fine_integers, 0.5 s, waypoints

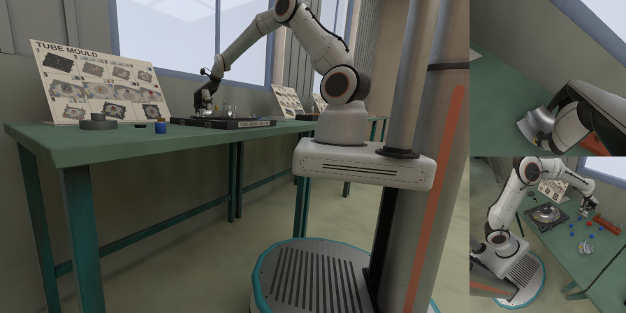R 735 -325 851, 0 1 -100, 91 -42 -1, 31, tips 21 30 177, 21 103 178, 9 62 105, -14 57 94, -30 56 85. Base. Camera 135 793 888, 33 -92 -21, -94 -34 3
73491,-32529,85115,-26367,-16952,12,3126,2110,2990,17683,2135,10324,17767,932,6169,10496,-1367,5686,9376,-3003,5552,8479,0,0,0

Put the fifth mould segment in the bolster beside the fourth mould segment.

71440,-28923,90019,-28148,-13898,-52,1384,2434,6514,16703,2672,6672,16789,935,6123,9642,-1372,5694,8554,-2913,5665,7836,3,-1,0
